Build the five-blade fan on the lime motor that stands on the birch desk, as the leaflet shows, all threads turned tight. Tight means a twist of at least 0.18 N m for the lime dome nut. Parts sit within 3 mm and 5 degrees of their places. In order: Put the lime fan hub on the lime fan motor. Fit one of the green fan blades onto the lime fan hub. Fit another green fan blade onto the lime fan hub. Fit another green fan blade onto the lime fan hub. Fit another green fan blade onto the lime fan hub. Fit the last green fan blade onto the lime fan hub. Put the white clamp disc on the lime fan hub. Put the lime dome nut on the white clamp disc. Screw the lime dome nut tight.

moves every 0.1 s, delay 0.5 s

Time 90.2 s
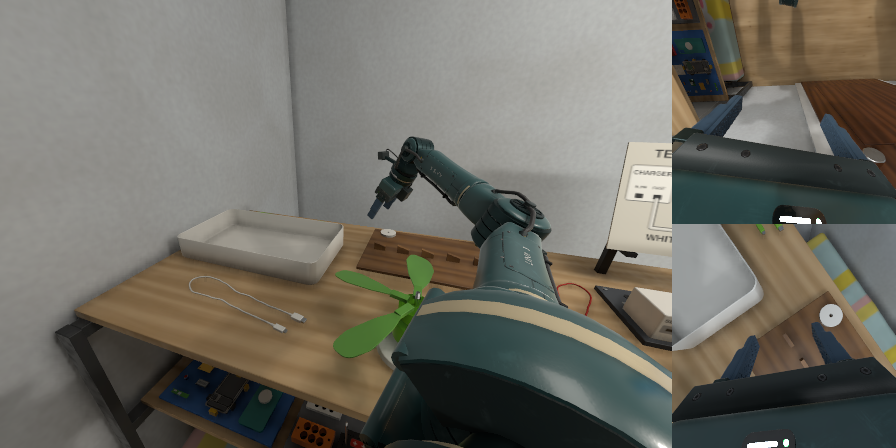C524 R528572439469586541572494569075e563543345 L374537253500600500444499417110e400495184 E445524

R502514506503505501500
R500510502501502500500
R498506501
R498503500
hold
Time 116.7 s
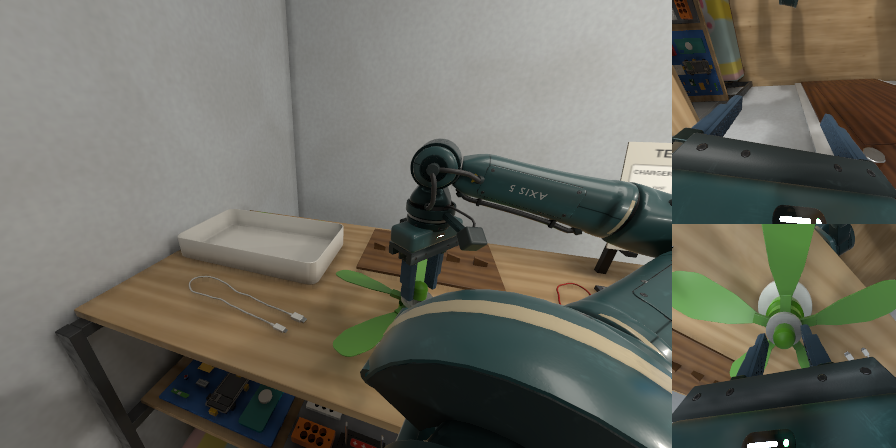C524 R531571343500600500415500447046e595532307 L374536253500600499444499417110e400495184 E445524

R500501499501500501460
R500500500500500500462
hold
R500500500500502500500
R500500500500512500500
R500500500500524500500
R500500500501539501500
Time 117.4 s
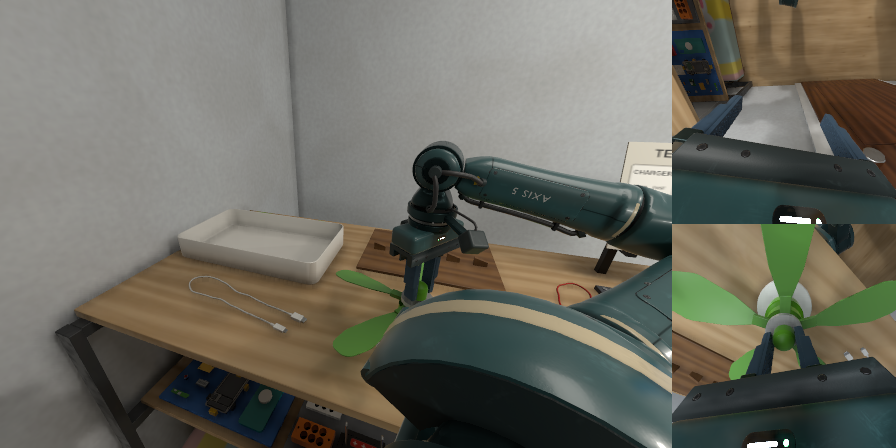C524 R530572343499600501415500447029e595532306 L374536253500600499444499417110e400495184 E445524

R501500500501550501500
R501500500500555500500
R501500500500556501500e498486494
R501500500500556501500
R500501500500556501500
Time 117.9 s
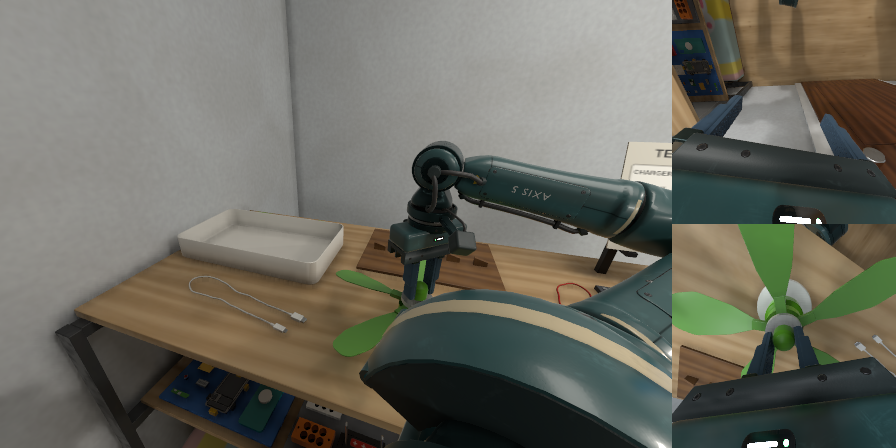C524 R530572343499600501405500470028e595531306 L374536253500600499444499417110e400495184 E445524

R501501500501556500500
R501501500501556500500
R501501500501556500500e499494496
R501501500501556500500e500499498
R501501500501556501500e501503499
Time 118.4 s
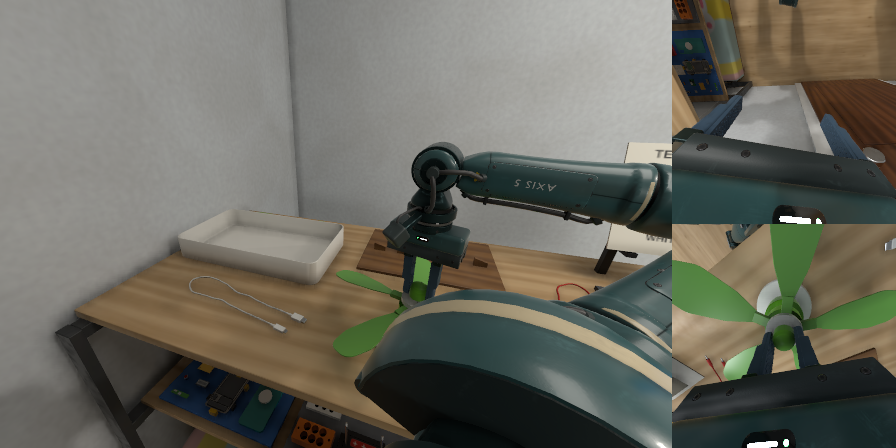C524 R530572343499600500425499567028e595523302 L374537253500600499444499417110e400495184 E445524

R501501500501556500500e500498498
R501501500501556500500e500500499
R501501499501556500500e501500498
R501501499501556500500e501502500
R501501499500556500500e500499499
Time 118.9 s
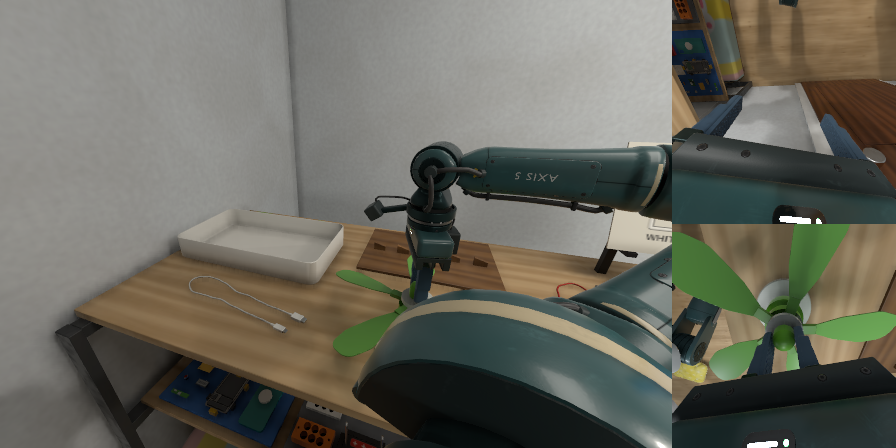C524 R530572343499600500520500598028e593517300 L374537253500600499444499417110e400495184 E445524

R501501499500556500500e500500500
R501501499500556500500e500498499
R501501499500556501500e500500499
R500501499500556501500e501503500
R500502499500556501500e500501500
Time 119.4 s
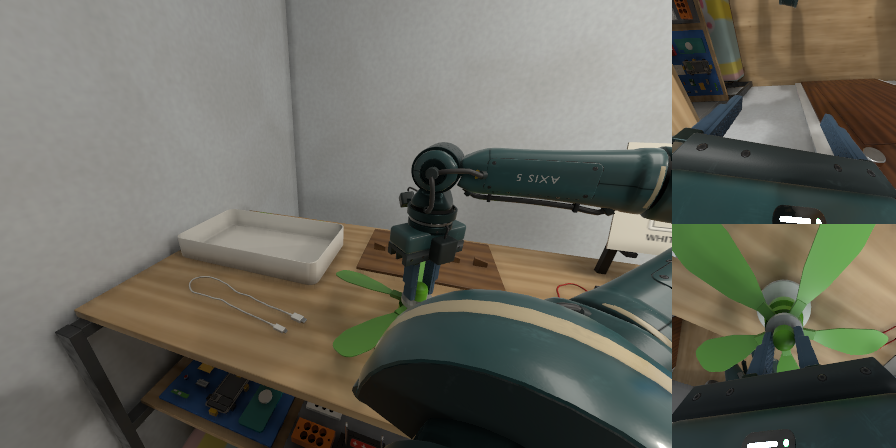C524 R530573343499600501595501531028e593517300 L374537253500600499444499417110e400495184 E445524

R500502499500555501500e500500499
R500502499500555501500e500499498
R500502499501554501500
R500502500501545500500e496488495
R500502500500532500500
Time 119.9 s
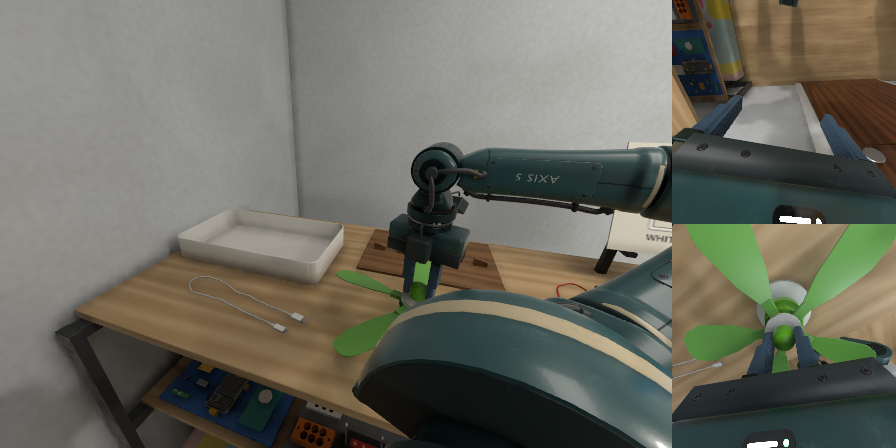C524 R531573343499600501574501433028e593517300 L374537253500600499444499417110e400495184 E445524

R500501500500517500500
hold
hold
R500501500500500500510
R500501500500500500509
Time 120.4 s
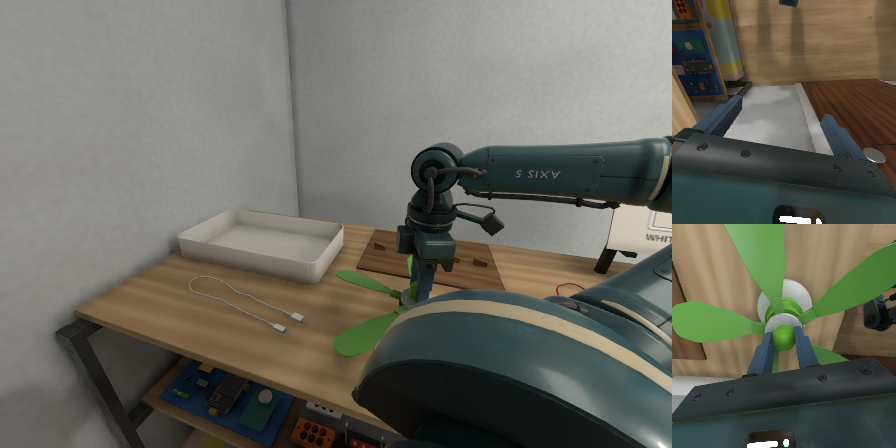C524 R531573343499600501491501400028e592513299 L374537253500600500444499417110e400495184 E445524

R500501500
hold
R500500500500498500500
R500500500500488500500
R500500500500475500500
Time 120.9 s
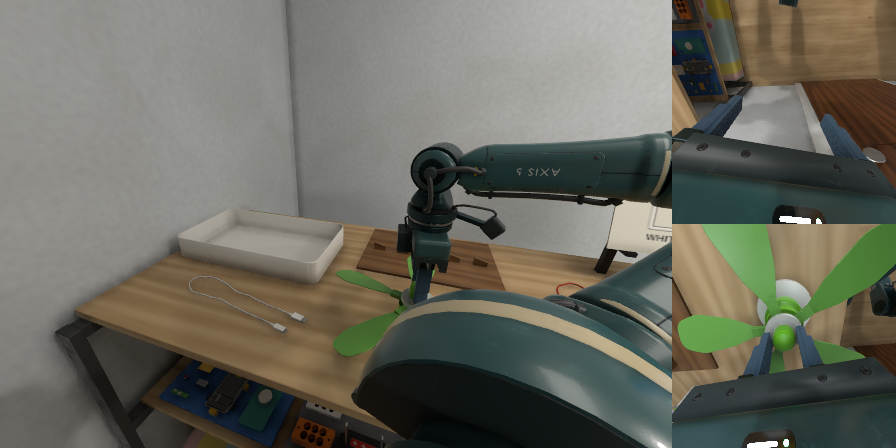C524 R531573343499600501481501402038e592512298 L374536253500600499444499417110e400495184 E445524

R500500500500460500500
R500500500500448500500e506521508
R500500500500443499500
R500500500500442499500
R500500500500442499500e503519508
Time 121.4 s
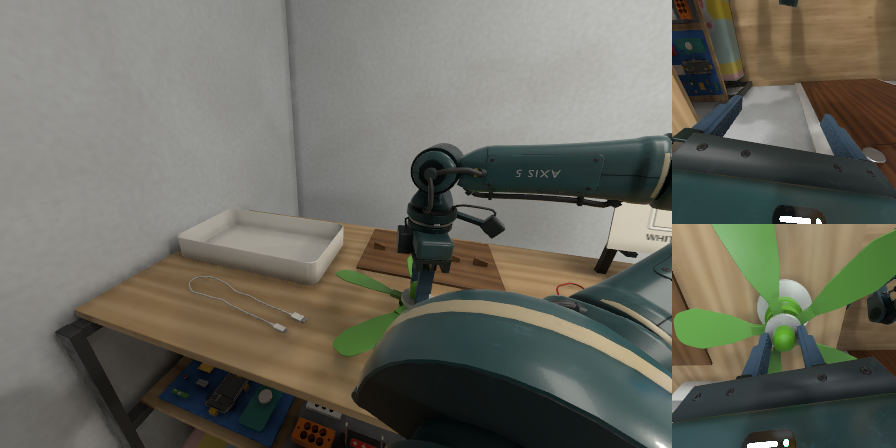C524 R531573343499600501493501400037e592512298 L374537253500600499444499417110e400495184 E445524

R500500500499442499500
R500500500499442500500
R500500500500442500500e502517506
R500500500500443500500
R500500500500442499500
